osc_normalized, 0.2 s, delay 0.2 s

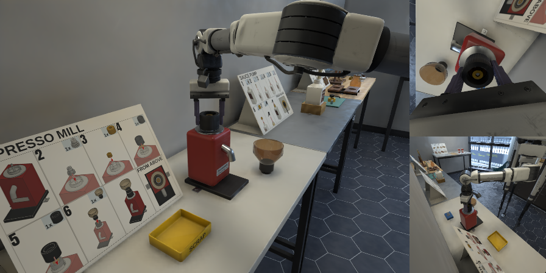R 847 -110 210, 0 0 -100, 89 46 0, 59. Camera 524 583 471, 41 -83 -38, -90 -44 -1

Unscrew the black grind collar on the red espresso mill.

[0.000, 0.000, 0.000, -0.011, 0.001, 0.006, -0.31]
